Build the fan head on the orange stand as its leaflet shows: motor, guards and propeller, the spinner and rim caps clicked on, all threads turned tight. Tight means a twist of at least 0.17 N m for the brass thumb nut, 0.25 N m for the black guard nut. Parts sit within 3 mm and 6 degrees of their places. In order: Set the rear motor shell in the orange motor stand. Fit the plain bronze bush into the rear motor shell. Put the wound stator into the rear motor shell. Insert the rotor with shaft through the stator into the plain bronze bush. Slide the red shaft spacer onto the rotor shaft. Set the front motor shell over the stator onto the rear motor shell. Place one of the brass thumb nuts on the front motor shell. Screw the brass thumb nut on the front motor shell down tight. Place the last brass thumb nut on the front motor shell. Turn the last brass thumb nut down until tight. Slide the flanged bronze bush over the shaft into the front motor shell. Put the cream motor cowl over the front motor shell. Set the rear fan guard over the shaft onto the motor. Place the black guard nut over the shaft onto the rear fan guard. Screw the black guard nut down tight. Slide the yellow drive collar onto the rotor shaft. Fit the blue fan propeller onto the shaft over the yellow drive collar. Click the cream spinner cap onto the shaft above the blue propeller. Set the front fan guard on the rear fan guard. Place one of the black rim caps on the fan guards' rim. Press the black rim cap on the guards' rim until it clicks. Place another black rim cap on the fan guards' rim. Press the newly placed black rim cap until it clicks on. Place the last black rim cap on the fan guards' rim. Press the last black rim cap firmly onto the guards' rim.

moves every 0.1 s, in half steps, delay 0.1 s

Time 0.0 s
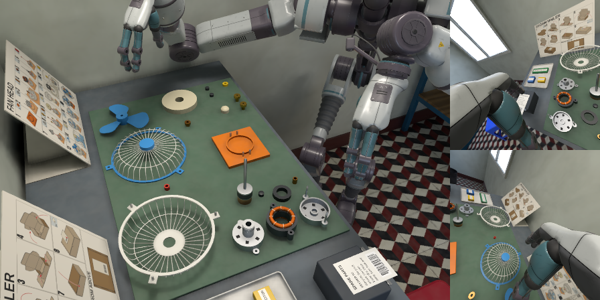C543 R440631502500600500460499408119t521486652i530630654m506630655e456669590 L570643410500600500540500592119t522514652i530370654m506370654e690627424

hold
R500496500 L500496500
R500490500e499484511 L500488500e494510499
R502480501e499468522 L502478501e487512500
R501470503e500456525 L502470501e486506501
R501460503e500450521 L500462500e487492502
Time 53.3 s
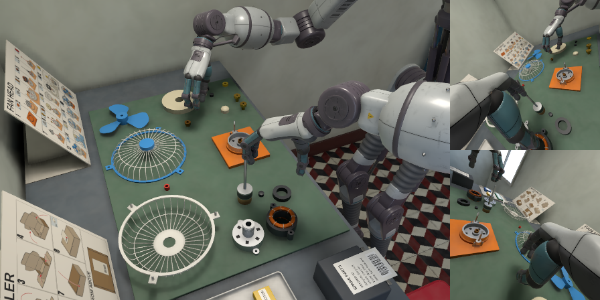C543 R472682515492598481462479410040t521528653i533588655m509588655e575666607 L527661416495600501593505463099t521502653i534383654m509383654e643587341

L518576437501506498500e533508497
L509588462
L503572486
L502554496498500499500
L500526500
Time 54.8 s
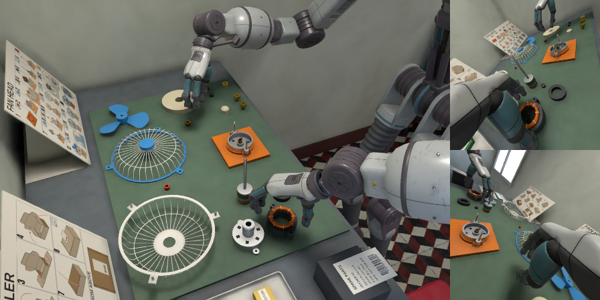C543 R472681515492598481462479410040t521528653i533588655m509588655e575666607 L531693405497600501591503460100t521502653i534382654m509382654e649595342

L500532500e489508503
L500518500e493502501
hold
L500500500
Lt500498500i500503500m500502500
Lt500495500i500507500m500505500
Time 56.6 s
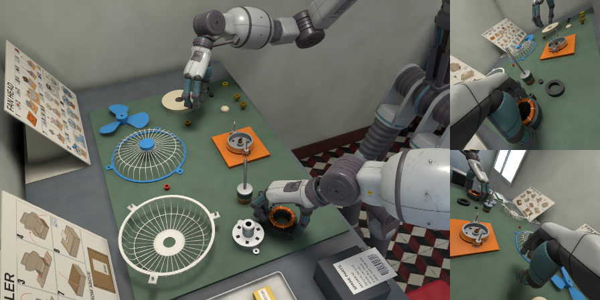C543 R472681515492598481462479410040t521528653i533588655m509588655e575666607 L531698405497600501591503460074t521490653i534396654m509396654e647598343

Lt501481499i499510500m500508499
Lt501481499i499511500m500509499
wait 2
L500482500
L500460500
L497426501
L498400504
L496386516
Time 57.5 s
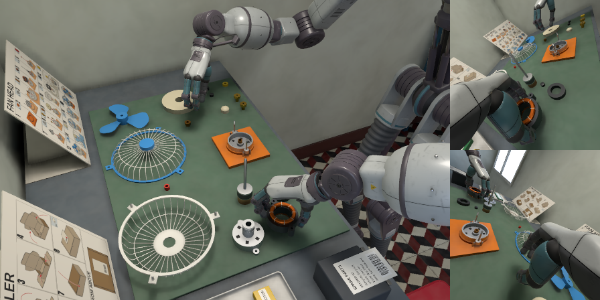C543 R472681515492598481462479410040t521528653i533588655m509588655e574666607 L531691405497600501591503460072t521490653i534397655m509397655e649595342

L494390528e497460494
L485404553e473470499
L477420576e452484504
L472444596501502498500e430504512
L469464606e417516519
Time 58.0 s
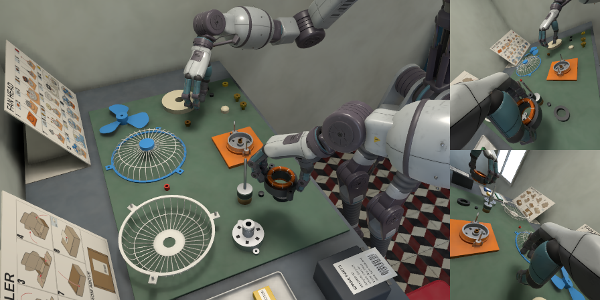C543 R472681515492598481462479410040t521528653i533588655m509588655e575666607 L528666414496600501592504460072t521490653i534397655m509397654e646587341

L468480610e411522527
L469494613e408528532
L470506611e407536539
L468514610e408540546
L468520610e409542551
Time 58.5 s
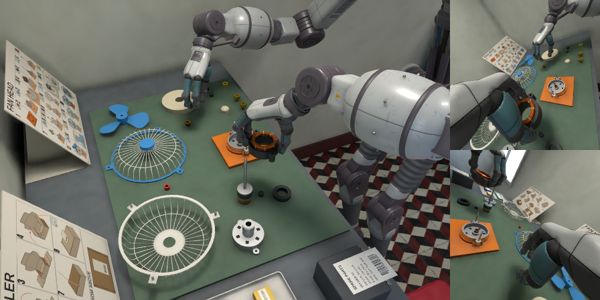C543 R472682515492598481462479410040t521528653i533588655m509588655e575666607 L520663442498600501591503459072t521490653i534397655m509397655e623594347

L469524608e413544558
L472532608e417548562
L472534603e424548566
L474540595e434548564
L479544582e447546558
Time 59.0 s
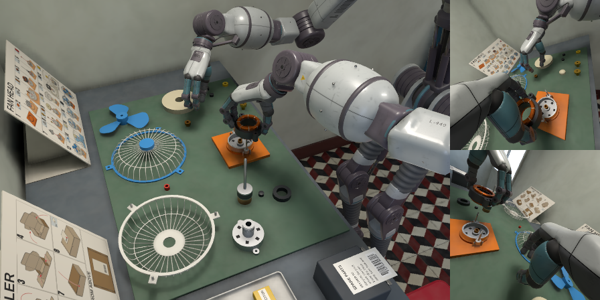C543 R472681515492598481462479410040t521528653i533588655m509588655e575666607 L511671469498600501591503459072t521490653i534397655m509397655e600605362

L487542554e468538542
L493534526501500503500e488526523
L499520506e501514507
L503506499e502506501
Le503498499
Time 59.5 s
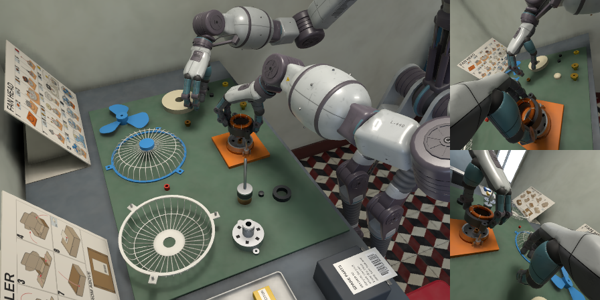C543 R472682515492598481462479410040t521528653i533588655m509588655e575666607 L507681482497600501591503459072t521490653i534397655m509397655e592614372

hold
L500498500
L498502499
L496504498503502499500
L496508498
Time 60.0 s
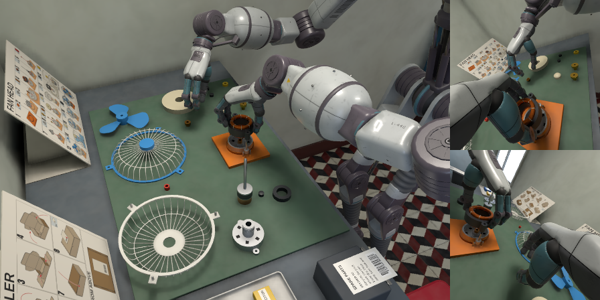C543 R472682515492598481462479410040t521528653i533588655m509588655e575666607 L507681481497600501591504459072t521490653i534397655m509397655e593614372

L499510497
hold
L500498500
hold
hold
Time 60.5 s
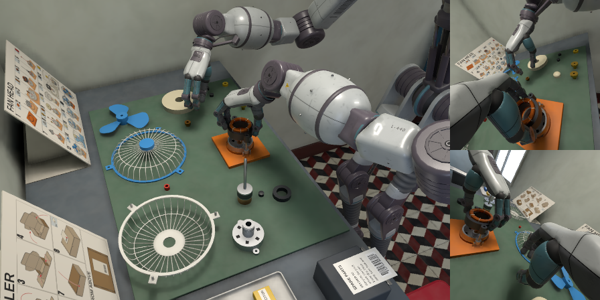C543 R472681515492598481462479410040t521528653i533588655m509588655e575666607 L507683481497600503591504458072t521490653i534397655m509397655e593615372

L502504501500498500500
L501510503
L501516503
L499516502
L500518500
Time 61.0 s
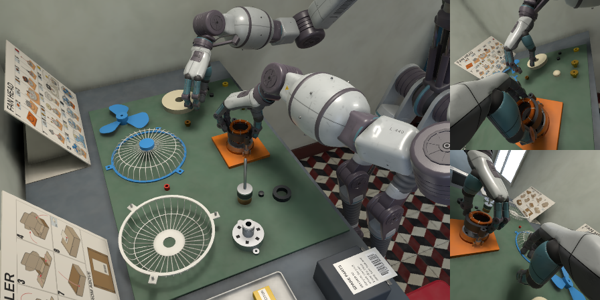C543 R472682515492598481462479410040t521528653i533588655m509588655e575666607 L506686481497600503591504459072t521490653i534397655m509397655e594617372

L500520500
L500518500
L502516501e498504504
hold
L500500500
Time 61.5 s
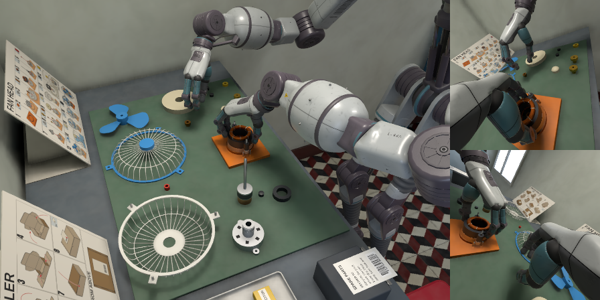C543 R472682515492598481462479410040t521528653i533588655m509588655e575666607 L507692481497600503591504459072t521490653i534397655m509397654e594619374

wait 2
L500500500t501485499i500508499m500506499
Lt500495500i500503500m500502500
Lt500501500i500499500m500499500
hold
Li500499500m500499500
Lt500501500i500499500m500499500
Lt500503500i500497500m500497500
Lt500507500i500493500m500492500
Lt500508500i500490500m500490500
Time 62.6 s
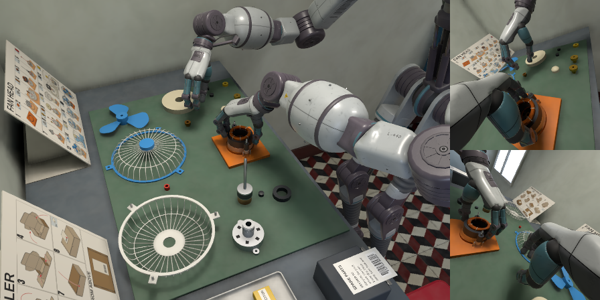C543 R472682515492598481462479410040t521528653i533588655m509588655e575666607 L506692481497600503591504459080t521493653i534393655m509393655e594619374

Lt500505500
hold
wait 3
L500484500
L500468500
L500460500
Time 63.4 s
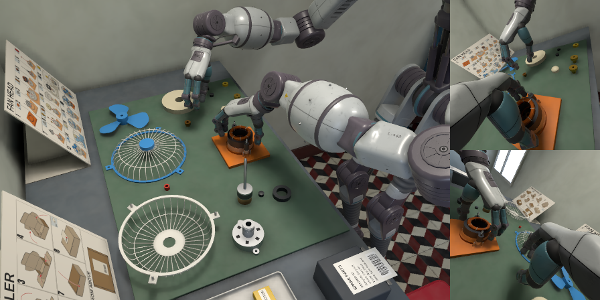C543 R472682515492598481462479410040t521528653i533588655m509588655e575666607 L507691481497600503591504459095t521500653i534385655m509385655e594619373

L500466500
L501480498
hold
L500500500
hold
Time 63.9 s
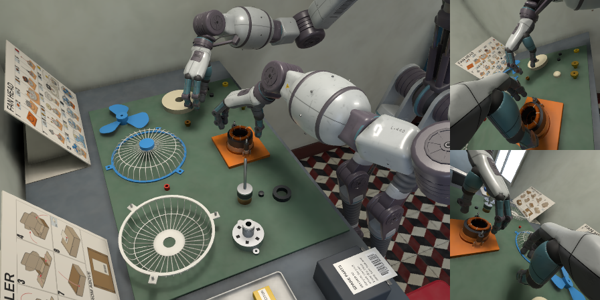C543 R472682515492598481462479410040t521528653i533588655m509588655e575666607 L507684481497600503591504459095t521500653i534385655m509385655e594616372

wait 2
Li499499500m500501500
Lt500503500i496496500m499517497
Lt500508500i492491500m498540480
Lt500512499i490490499m499555453
Lt500511499i492491498m501539448
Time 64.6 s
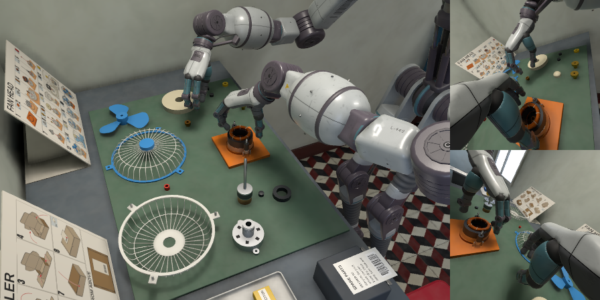C543 R472681515492598481462479410040t521528653i533588655m509588655e575666607 L506684481497600503591504459089t521506653i528377655m507416642e593616372

Lm501519466
Li498498499
Lm500502492
hold
hold
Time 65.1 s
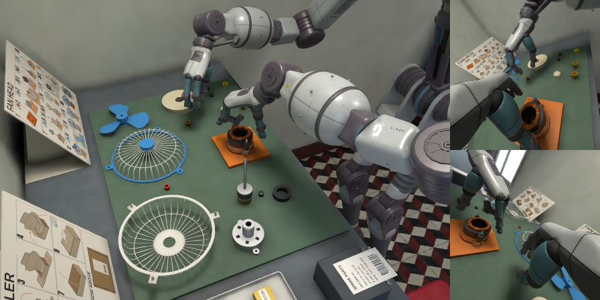C543 R472681515492598481462479410040t521528653i533588655m509588655e575666607 L506684481497600503591504459085t521514652i522372653m508446595e593616372

hold
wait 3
L500490484500504500500t500492502i500503501
L499480468500510500500t500488501i499507501
L499472452500516500500t500486501i499509501e515450463
L500472448500518500500t500488500i500510500e516444461
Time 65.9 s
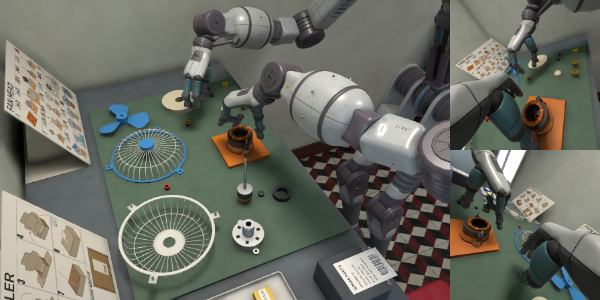C543 R472681515492598481462479410040t521528653i533588655m509588655e575666607 L506682477497600502589504455072t521505653i521379655m508446593e595613370

L498468444500518500500t500489500i500506499
L500470445500518500500t500489500
L498470444500520500500t500490497i500504499
L499470443500520500500t501490490i500507500
L498468444500518500500t502489483i500510495
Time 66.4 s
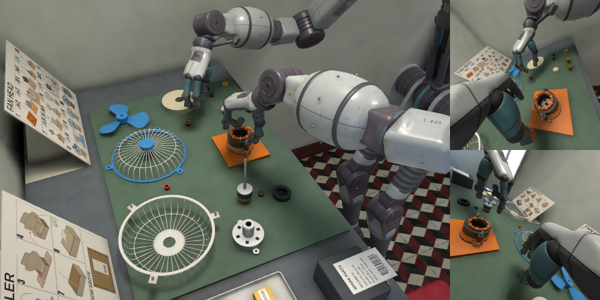C543 R472681515492598481462479410040t521528653i533588655m509588655e575666607 L507674463496600503580504441049t521487652i521390655m508446593e600600360

L498470444501518498500t502491483i501510490
L498470444501520498500t501494489i502509485e522452476
L498468444500520500500t501493496i503508485e523456478
L499470443500518500500t500492499i502509490
L499472443501518498500t501494500i502510496
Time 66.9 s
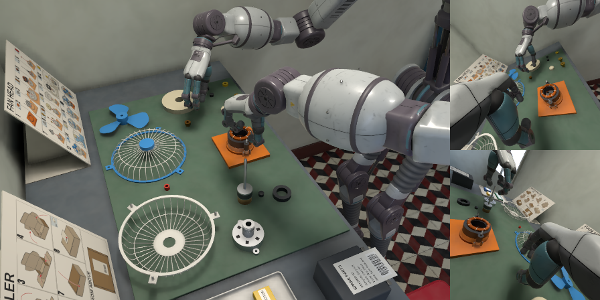C543 R472681515492598481462479410040t521528653i533588655m509588655e575666607 L507666449496600503569505428027t524473633i524407637m508446593e607588354

L499472443501520498500t500495500i501510499
L498470444500520500500t500497500i500505500
L498472444500520500500t500499500i500503500
L498474444500518500500
L500482450501516498500t500499500
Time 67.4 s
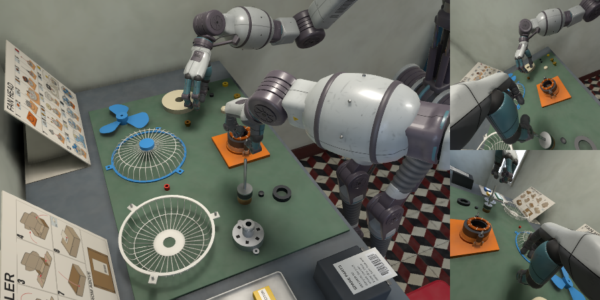C543 R472681515492598481462479410040t521528653i533588655m509588655e575666607 L507659435497600504556505417015t524467633i526417635m508446593e613585350

L499488459501514498500t500500499i500502499e507496495
L499494477t500497498i501506498m500500497
Lt500499500i500501500m500500501
Lt500498500i500502500m501500500
Lt500500501i500497501m500500502
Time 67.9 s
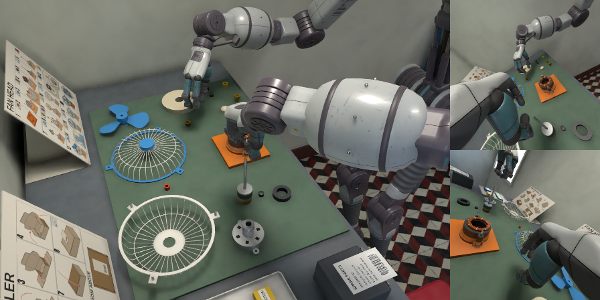C543 R472681515492598481462479410040t521528653i533588655m509588655e575666607 L507656428497600505549506413012t524465633i526420634m508446592e616585348

hold
hold
L500514500
L500530500
L502544501
L500548500
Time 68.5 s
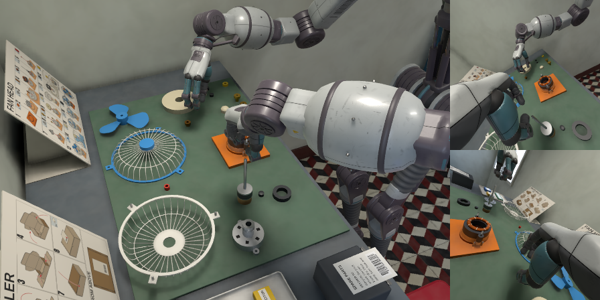C543 R472681515492598481462479410040t521528653i533588655m509588655e575666607 L507659428498600505549505413013t524465633i526418635m508446593e615586349

L500548500
L500546500e497516505
L500538500
L500530500
L500520500
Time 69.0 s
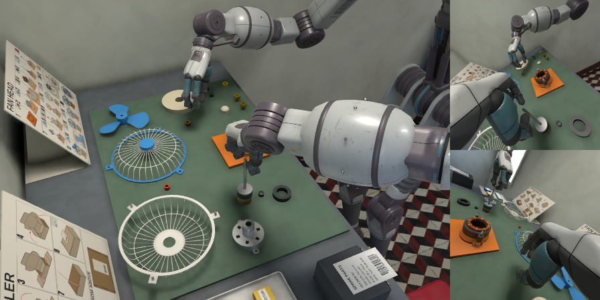C543 R472681515492598481462479410040t521528653i533588655m509588655e575666607 L507671428498600505549505413013t524465633i526418635m508446593e615591350

hold
hold
Lt500498500i500501500
Lt500495500i500505500
hold
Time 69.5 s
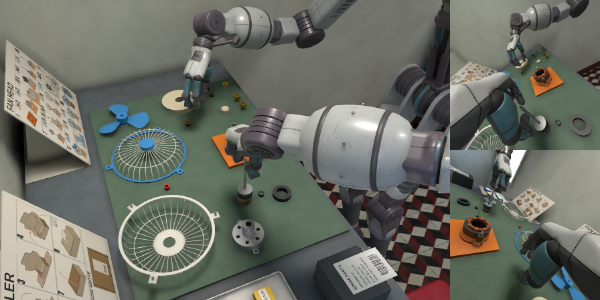C543 R472681515492598481462479410040t521528653i533588655m509588655e575666607 L507673428497600505549505413012t524464633i526419635m508446593e615593351

Li500505500
Li501505500
Li501505500
Lt500498500i501505500
Lt500497500i500505500
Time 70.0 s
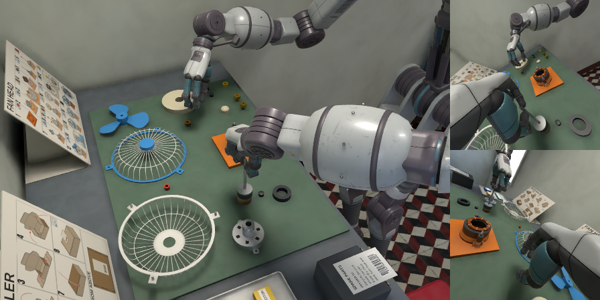C543 R472681515492598481462479410040t521528653i533588655m509588655e575666607 L507673428497600505549505413003t524460633i527427635m508446593e615593351

Lt500496500i500505500
Lt500496500i500505500
Lt500496500i500501500
Lt500498498i500502498m500500499
Lt501495496i501505496m500500496
Lt501492495i502509495
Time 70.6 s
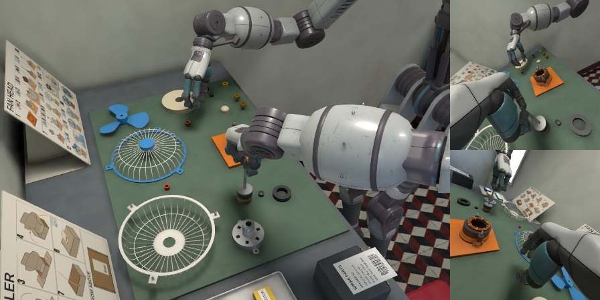C543 R472681515492598481462479410040t521528653i533588655m509588655e575666607 L507673428497600505549505413000t524456633i527431635m508446592e615593351

Lm500500496
Lt501492497m500500496
Lm500500496
Lm500500496
Lm500500496
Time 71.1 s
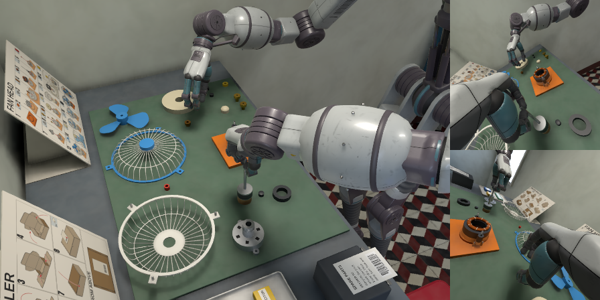C543 R472681515492598481462479410040t521528653i533588655m509588655e575666607 L507673428497600505549506413000t524455633i528433635m508446586e615593351

L500496500
L502482501m501500496
L502464501500498500500
L499450502500490500500
L499446506500478500500m500499498
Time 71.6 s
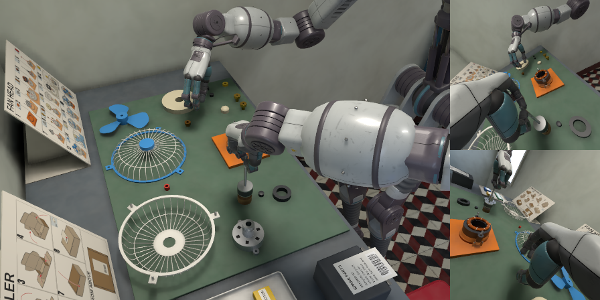C543 R472681515492598481462479410040t521528653i533588655m509588655e575666607 L507669428497600505550506414000t524455633i528433635m509445580e615592350

L500454513500470500500e508458489
L501464519498464499500
L503472529498462499500
L502476539500462500500
L500478552502462501500
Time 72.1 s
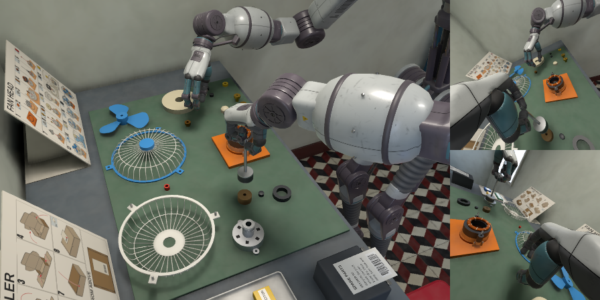C543 R472681515492598481462479410040t521528653i533588655m509588655e575666607 L507659433497600503573505432000t524455633i528433635m509444578e617583348

L502480560500462500500
L503482567499462502500
L500482572499462502500
L501486575500462500500e450526530
L500488577500466500500e442526537
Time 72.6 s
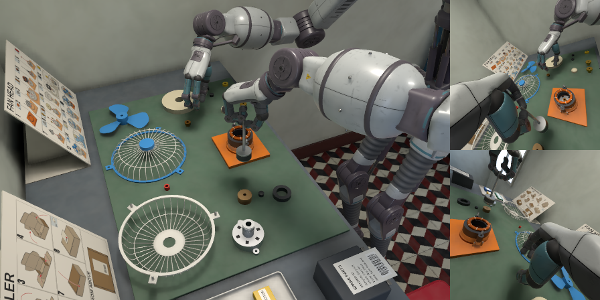C543 R472681515492598481462479410040t521528653i533588655m509588655e575666607 L507655449495600502591505460000t524455633i528433635m509444578e610584351

L500494577499478502500e444524538
L499498574e445520539
L501498571e451514537
L501498566e453512536
L500498559e459510535
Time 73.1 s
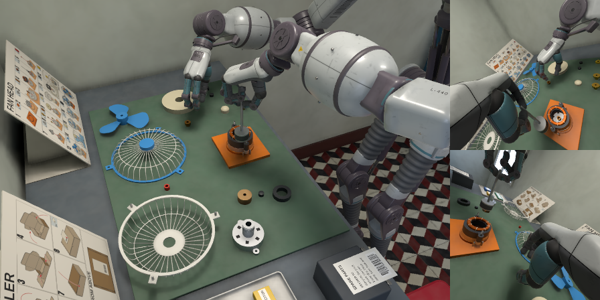C543 R472681515492598481462479410040t521528653i533588655m509588655e575666607 L506654467495600501596505472000t524455633i528433635m509444578e596590360

L500500552e463508530
L499498540
L501498532500498500500
L499498522500488500500
L500500516502480501500
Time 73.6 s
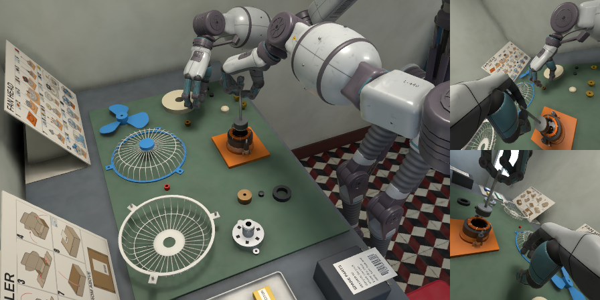C543 R472681515492598481462479410040t521528653i533588655m509588655e575666607 L505654478495600501596505473000t524455633i528433635m509444578e587592367

L502508510500480500500
L502516505500484500500
L501526503t503492496
L500530500e500514504
L501520498
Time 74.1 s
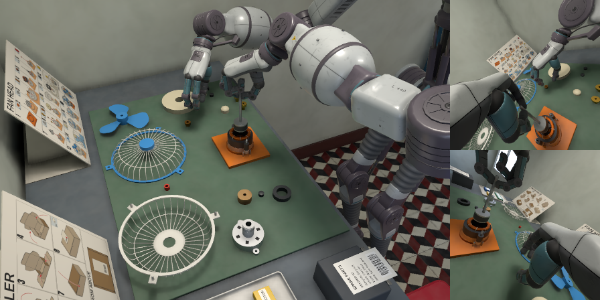C543 R472682515492598481462479410040t521528653i533588655m509588655e575666607 L505659480495600501599505486000t524455633i528433635m509444578e585597371

hold
hold
hold
L502504501
L502510501501500503500
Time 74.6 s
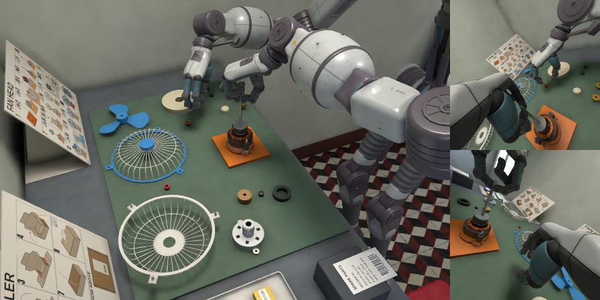C543 R472681515492598481462479410040t521528653i533588655m509588655e575666607 L506660480494600501599506486000t524455633i528433635m509444578e585598371

L502518501
L503520499
L500514500
hold
hold
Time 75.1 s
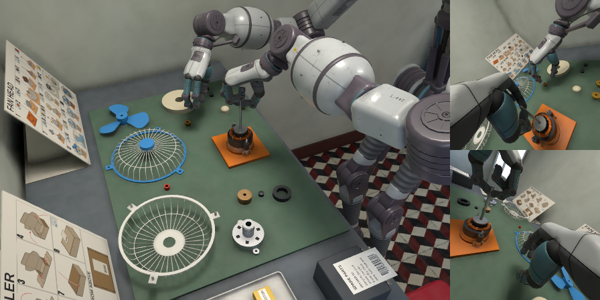C543 R472681515492598481462479410040t521528653i533588655m509588655e575666607 L506665480493600501599507486000t524455633i528433635m509444578e586602371

hold
hold
L500500500
L500502500
hold
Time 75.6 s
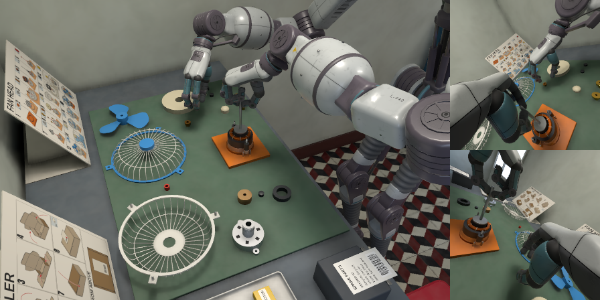C543 R472681515492598481462479410040t521528653i533588655m509588655e575666607 L506665480493600501599507486000t524455633i528433635m509444578e586602372

hold
hold
L502498501
hold
hold
L501498503
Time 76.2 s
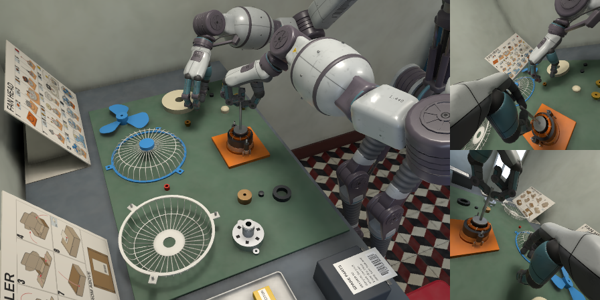C543 R472681515492598481462479410040t521528653i533588655m509588655e575666607 L506665480493600501599507486000t524455633i528433635m509444578e586602372

L499498502
hold
L498498499
L498500499
L499500497
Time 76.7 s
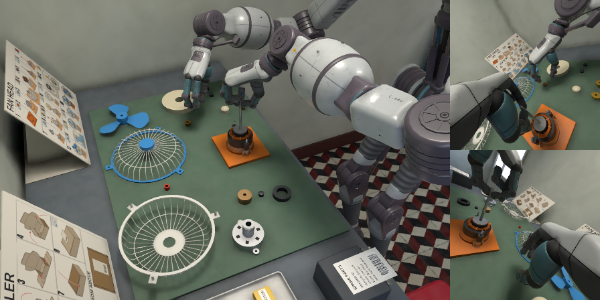C543 R472681515492598481462479410040t521528653i533588655m509588655e575666607 L506665481493600501599507486000t525455633i528433635m509444578e586602372

hold
L504498497
hold
L502498501
L501498503
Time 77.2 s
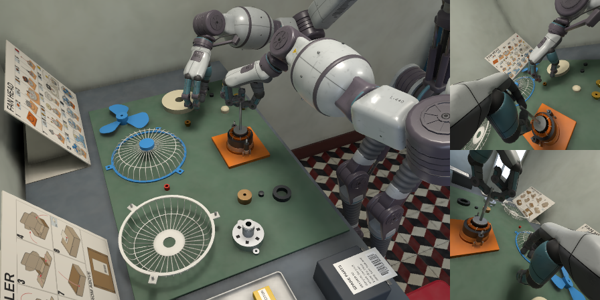C543 R472681515492598481462479410040t521528653i533588655m509588655e575666607 L506665480493600501599507486000t524455633i528433635m509444578e586602371

hold
L499498502
hold
hold
L501504498
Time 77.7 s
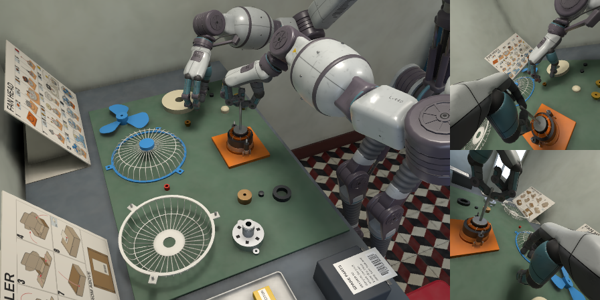C543 R472681515492598481462479410040t521528653i533588655m509588655e575666607 L506666481493600501599507486000t525455633i528433635m509444578e586602372

L501510498e499500502
hold
hold
hold
L500498500
